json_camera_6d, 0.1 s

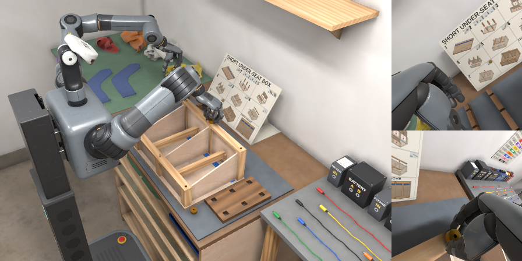R 69 -52 1641, -1 78 62, 93 24 -27, 19, tips 17 27 123, 25 63 124, 6 63 124, -14 43 56. L -101 -309 1862, 0 78 62, -83 34 -43, 54, tips 17 13 122, 24 -58 126, 6 -57 124, -12 -33 68. Base. Camera 1196, 1 -78 -62
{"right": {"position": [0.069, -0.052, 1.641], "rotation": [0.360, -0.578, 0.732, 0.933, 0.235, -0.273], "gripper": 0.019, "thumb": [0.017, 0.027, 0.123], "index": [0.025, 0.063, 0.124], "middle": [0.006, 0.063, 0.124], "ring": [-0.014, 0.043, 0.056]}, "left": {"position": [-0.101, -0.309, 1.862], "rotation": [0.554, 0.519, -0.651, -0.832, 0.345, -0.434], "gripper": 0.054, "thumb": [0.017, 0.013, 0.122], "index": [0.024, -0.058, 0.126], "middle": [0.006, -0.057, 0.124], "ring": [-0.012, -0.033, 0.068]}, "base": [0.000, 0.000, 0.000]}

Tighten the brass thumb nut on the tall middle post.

{"right": {"position": [0.070, -0.052, 1.641], "rotation": [0.620, -0.483, 0.618, 0.784, 0.392, -0.480], "gripper": 0.004, "thumb": [0.019, 0.044, 0.119], "index": [0.024, 0.055, 0.121], "middle": [0.006, 0.056, 0.121], "ring": [-0.013, 0.043, 0.056]}, "left": {"position": [-0.101, -0.309, 1.862], "rotation": [0.554, 0.519, -0.651, -0.833, 0.344, -0.434], "gripper": 0.054, "thumb": [0.017, 0.013, 0.122], "index": [0.024, -0.057, 0.126], "middle": [0.006, -0.058, 0.124], "ring": [-0.013, -0.034, 0.068]}, "base": [0.000, 0.000, 0.000]}
